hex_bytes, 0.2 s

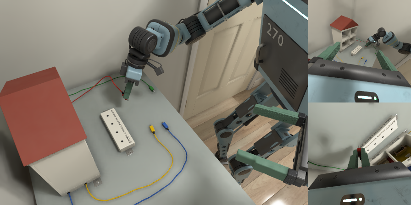R -89 563 518, -30 91 -28, 4 -28 -96, 11. L 188 318 205, -84 19 51, 53 2 85, 110. Base. Camera 651, 2 76 65, 100 -2 0

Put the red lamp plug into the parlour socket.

73F89E8897E1631594FFF800800800800800800000800800800
